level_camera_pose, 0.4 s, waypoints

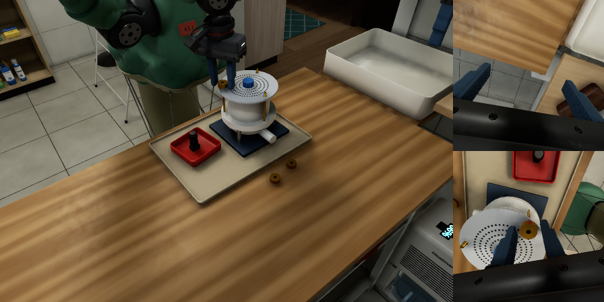R -30 437 709, 1 100 0, -89 1 46, 36. L 409 283 614, 0 100 0, 75 0 67, 110. Camera 604, -3 69 73, 100 5 0
R493609427501600500411501546036 L602571404500600500575500567110

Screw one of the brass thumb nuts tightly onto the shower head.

R492609427500600501410501457036 L602571403500600500575500567110
